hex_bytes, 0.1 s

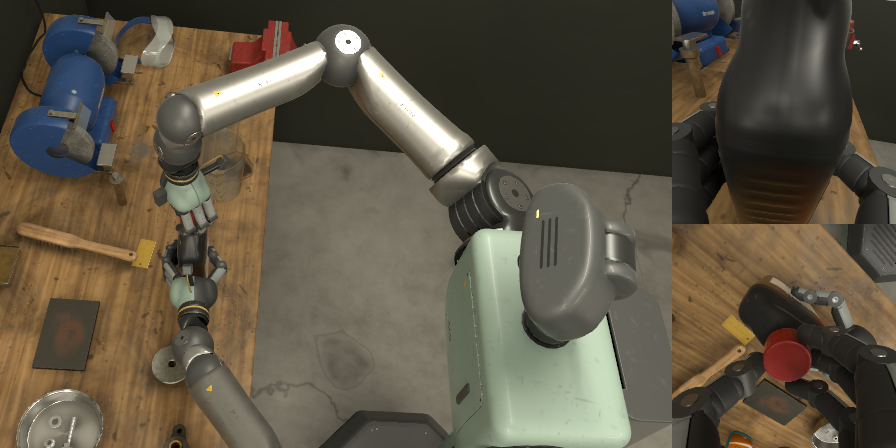R -151 1108 695, 0 100 0, 69 0 -73, 32, tips 0 -22 145, 23 19 146, 0 27 147, -23 7 142. L -144 1241 693, -11 22 97, 99 -1 11, 50, tips 0 32 144, 23 -35 147, 0 -35 146, -23 -36 147. Camera 1335, 10 84 53, 99 -12 0

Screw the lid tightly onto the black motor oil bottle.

8027F77FF7F97F7A08DE38008008008008008008008008008008008008007FF800800800800B93800800800800800800800800800800800800
